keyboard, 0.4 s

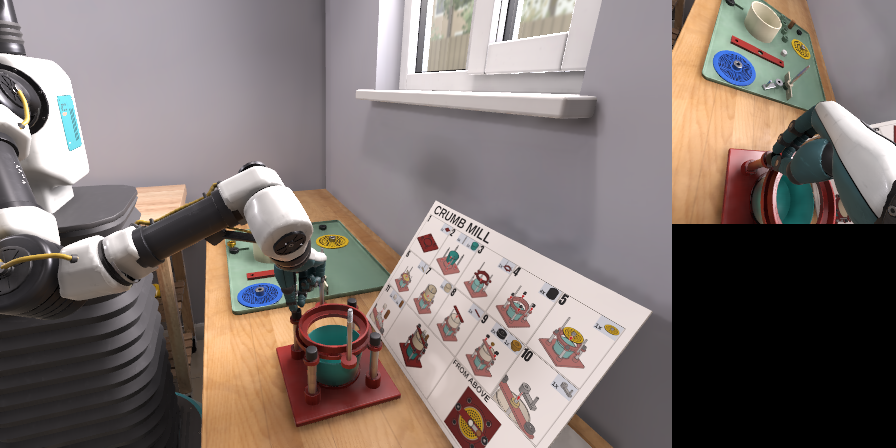R -71 358 544, 2 100 3, 12 -3 99, 0, tips 15 39 124, 21 54 125, 4 54 126, -9 33 68, -20 35 60. Base. Camera 490, 0 36 93, 100 -1 0

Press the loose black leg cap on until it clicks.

> f12 i1 x1 middle -1 1 -1
